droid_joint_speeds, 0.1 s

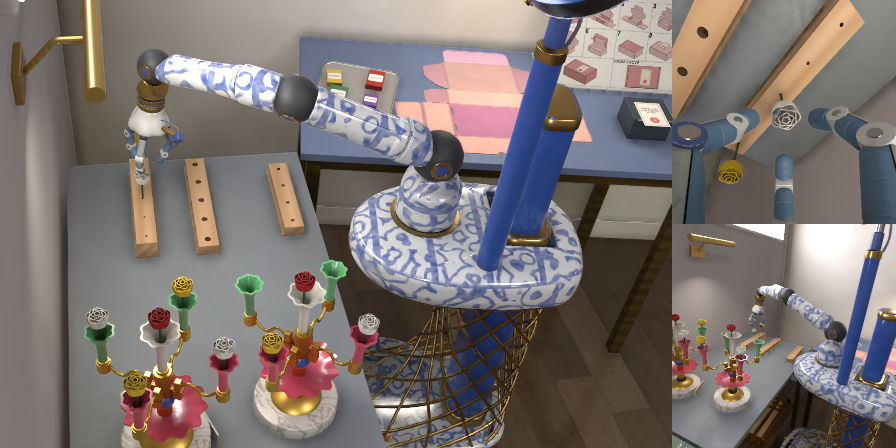R joints -3 64 -44 46 45 75 -49, 703 -131 170, 12 3 -99, 93 34 12, 51, tips 0 -34 147, 29 17 147, -28 17 147. Torso joints 582. Base. Camera 465 1489 1489, -10 -73 -68, -99 5 10

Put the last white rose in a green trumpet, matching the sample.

[0.06, 0.09, 0.03, -0.11, 0.01, -0.01, 0.01, 0.64, 0.000, 0.000, 0.000, 0.000, 0.000, 0.000, 0.000, 0.000, 0.000, 0.000, 0.000, 0.000, 0.00]
